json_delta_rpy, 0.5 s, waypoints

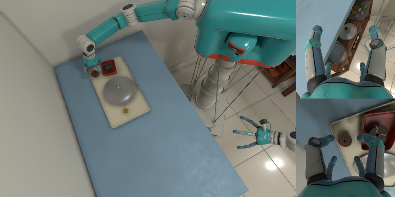R 251 -765 74, 5 -14 -99, 36 93 -11, 73, tips 0 -43 123, 43 0 123, 0 43 123, -44 0 123. L 438 95 68, -14 -78 -61, -95 -7 31, 126, tips 0 73 123, 73 0 123, 0 -73 123, -73 0 123. Base. Camera 749 -242 965, -39 -16 -91, -25 97 -6

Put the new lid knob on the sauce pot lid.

{"right": {"position": {"x": 1.5, "y": -4.7, "z": -23.0}, "rotation": {"roll": 0.0, "pitch": 0.0, "yaw": 0.5}, "grip": 0.47, "thumb": {"thumb_x": 0.0, "thumb_y": 7.9, "thumb_z": 0.0}, "index": {"index_x": -7.5, "index_y": 0.0, "index_z": 0.0}, "middle": {"middle_x": 0.0, "middle_y": -7.5, "middle_z": 0.0}, "ring": {"ring_x": 7.5, "ring_y": 0.0, "ring_z": 0.0}}, "left": {"position": {"x": 0.4, "y": -0.2, "z": -0.1}}, "base": {"forward": 0.1, "left": 0.0, "turn_left": 0.0}}
